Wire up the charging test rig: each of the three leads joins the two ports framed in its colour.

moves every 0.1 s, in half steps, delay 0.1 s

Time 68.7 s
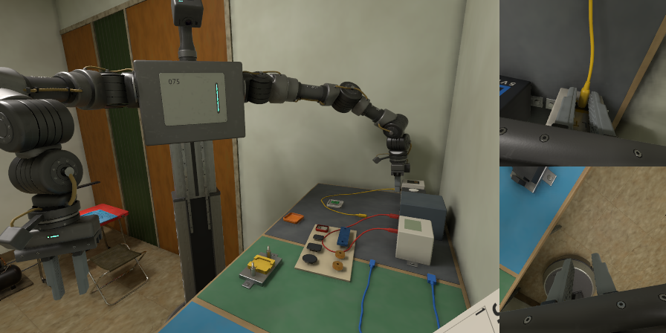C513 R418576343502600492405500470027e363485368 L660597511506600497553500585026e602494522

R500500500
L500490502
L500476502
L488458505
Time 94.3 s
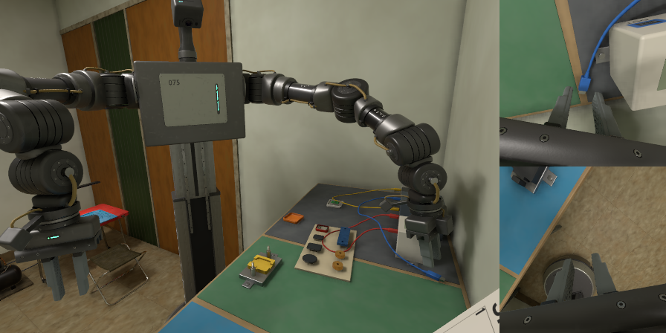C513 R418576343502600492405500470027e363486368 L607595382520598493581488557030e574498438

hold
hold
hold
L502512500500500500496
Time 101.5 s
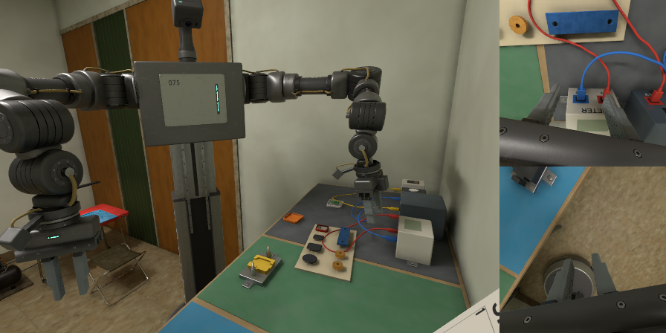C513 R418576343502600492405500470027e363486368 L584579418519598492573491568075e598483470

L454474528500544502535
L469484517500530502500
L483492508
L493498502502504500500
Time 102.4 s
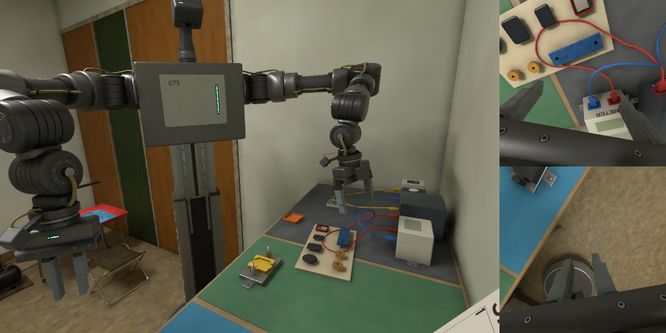C513 R418576343502600492405500470027e363486368 L577575423516598489586491549110e599481474

hold
hold
hold
hold
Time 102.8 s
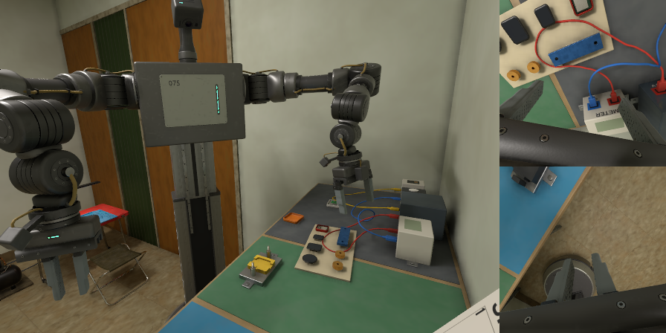C513 R418576343502600492405500470027e363486368 L577575423516598489586491550110e599481474

hold
hold
hold
hold
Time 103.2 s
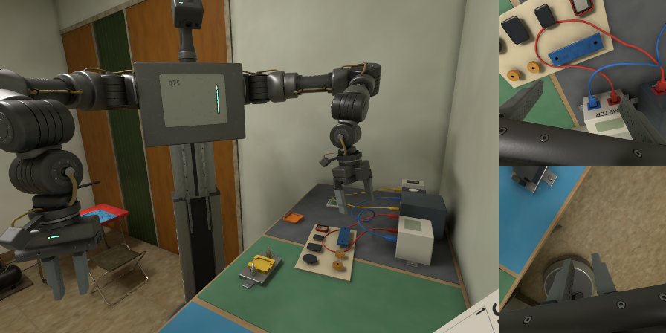C513 R418576343502600492405500470027e363486368 L577575423516598489586491550110e599481474

done
